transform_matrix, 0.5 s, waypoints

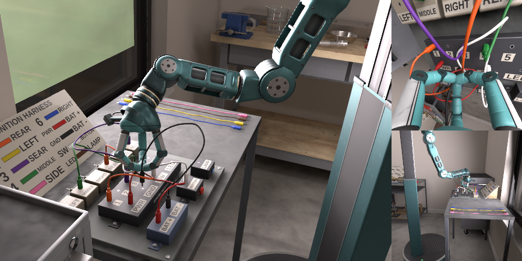R 520 119 890, -3 41 -91, -88 -45 -17, 0, tips 0 -10 137, 4 2 136, -9 5 137. Base. Camera 494 888 1397, -11 -88 -46, -99 9 6
matrix: 0.481 -0.876 -0.033 0.520 -0.793 -0.451 0.410 0.119 -0.374 -0.171 -0.911 0.890; gripper: 0.000; thumb: 0.000 -0.010 0.137; index: 0.004 0.002 0.136; middle: -0.009 0.005 0.137
base: 0.000 0.000 0.000

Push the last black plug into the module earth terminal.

matrix: 0.481 -0.876 -0.032 0.519 -0.790 -0.449 0.417 0.120 -0.379 -0.176 -0.908 0.880; thumb: 0.000 -0.001 0.131; index: -0.006 -0.004 0.128; middle: 0.003 -0.002 0.128
